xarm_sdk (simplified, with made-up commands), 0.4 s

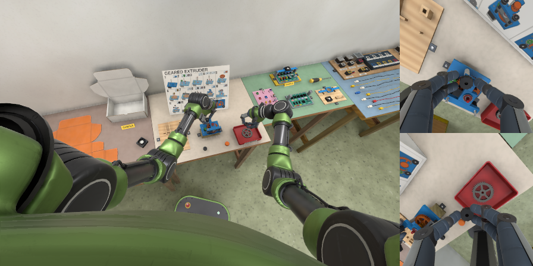R 620 -144 133, 5 20 -98, -23 -95 -21, 16, tips 0 -18 145, 12 15 146, -12 15 146. L 610 86 117, -2 2 -100, 79 -61 -3, 28, tips 0 23 145, 12 -22 146, -12 -21 146. Base. Head 13 63. Camera 96 14 962, 44 10 -89, 22 -98 0
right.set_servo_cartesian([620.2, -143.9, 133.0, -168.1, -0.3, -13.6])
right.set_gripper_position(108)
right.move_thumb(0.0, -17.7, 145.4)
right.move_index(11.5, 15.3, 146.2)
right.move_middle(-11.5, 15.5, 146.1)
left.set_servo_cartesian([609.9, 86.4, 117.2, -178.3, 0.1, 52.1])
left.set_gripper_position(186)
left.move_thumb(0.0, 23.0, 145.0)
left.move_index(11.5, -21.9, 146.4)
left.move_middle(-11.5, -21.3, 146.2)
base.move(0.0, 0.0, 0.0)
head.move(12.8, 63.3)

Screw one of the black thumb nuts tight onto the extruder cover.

right.set_servo_cartesian([620.5, -144.1, 132.9, -168.1, -0.3, -13.6])
right.set_gripper_position(10)
right.move_thumb(0.0, -10.2, 143.1)
right.move_index(11.5, 10.7, 144.7)
right.move_middle(-11.5, 8.8, 143.7)
left.set_servo_cartesian([612.1, 84.7, 117.1, -179.0, -0.2, 68.8])
left.set_gripper_position(129)
left.move_thumb(0.0, 15.6, 144.0)
left.move_index(11.5, -14.5, 145.4)
left.move_middle(-11.5, -15.2, 145.8)
base.move(-0.1, 0.0, 0.0)
